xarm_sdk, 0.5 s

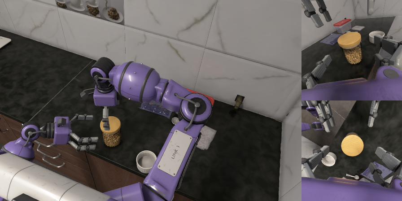R 538 -240 188, 0 0 -100, 94 -34 0, 128. L 543 -171 113, -8 -95 -29, -100 9 0, 128. Camera -83 -146 942, 63 -28 -73, -36 -93 5
right.set_servo_cartesian([537.8, -240.3, 187.7, -180.0, 0.0, 69.9])
right.set_gripper_position(848)
left.set_servo_cartesian([542.9, -171.0, 113.4, -179.6, -73.0, -95.4])
left.set_gripper_position(850)

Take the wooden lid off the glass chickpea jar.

right.set_servo_cartesian([538.3, -240.2, 140.9, -179.9, 0.1, 69.9])
right.set_gripper_position(755)
left.set_servo_cartesian([538.9, -231.4, 62.4, -179.7, -73.1, -95.7])
left.set_gripper_position(741)
